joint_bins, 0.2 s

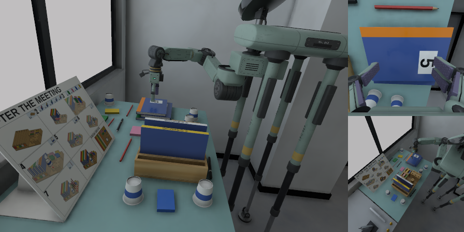R joints 80 104 -78 122 -72 92 40, 603 -110 876, 0 0 -100, 7 -100 0, 114. Torso joints 584. Base. Camera 460 983 1269, 1 -91 -41, -99 -6 10

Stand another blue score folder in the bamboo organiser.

128 127 127 128 127 127 128 247 128 128 128 128
